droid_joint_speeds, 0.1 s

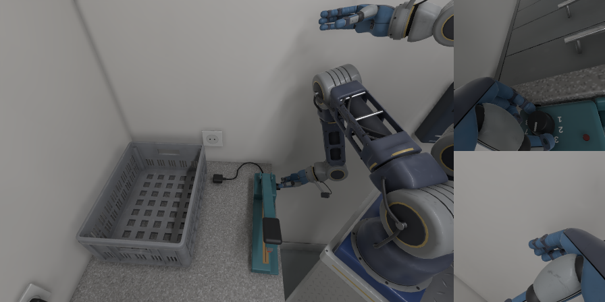R joints 2 -32 17 141 6 -9 93, 554 4 614, 67 73 -15, 72 -68 -10, 81, tips 13 -10 103, 18 89 104, 3 90 105, -11 90 102. L joints -28 74 17 119 -109 74 47, 556 40 34, 47 88 -8, -42 30 85, 19, tips 12 -17 104, 12 -62 105, 5 -36 62, -8 -34 55. Torso joints 759. Camera 287 536 753, 54 -46 -70, -65 -76 -1

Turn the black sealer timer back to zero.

[0.00, 0.00, 0.00, 0.00, 0.00, 0.00, 0.00, 0.00, 0.000, 0.000, 0.000, 0.000, 0.000, 0.000, 0.000, 0.000, 0.000, 0.000, 0.000, 0.000, 0.12, -0.02, 0.00, 0.34, -0.65, 0.36, 1.69, 0.76, 0.000, 0.000, 0.000, 0.000, 0.000, 0.000, 0.000, 0.000, 0.000, 0.000, 0.000, 0.000, 0.001]
